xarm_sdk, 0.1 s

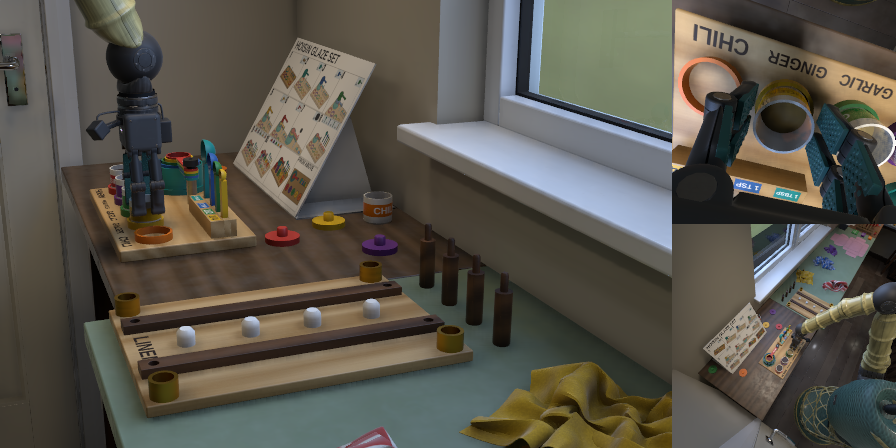R 563 -278 67, 0 0 -100, 16 99 0, 58. Base. Camera 89 -1734 497, 47 83 -30, 87 -50 0
arm.set_servo_cartesian([562.7, -277.7, 66.6, 180.0, 0.3, 171.0])
arm.set_gripper_position(437)
base.move(0.0, 0.0, 0.0)

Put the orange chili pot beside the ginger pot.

arm.set_servo_cartesian([563.8, -278.2, 94.3, 180.0, 0.3, 170.5])
